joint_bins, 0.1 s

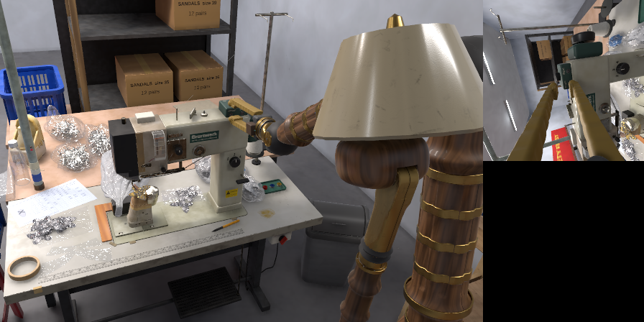R joints -48 9 123 6 -30 -95, 637 662 462, 69 69 -21, -15 -15 -98, 33. Camera -536 227 1061, 80 27 -53, 36 -93 7

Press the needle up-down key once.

128 130 126 128 129 128 60
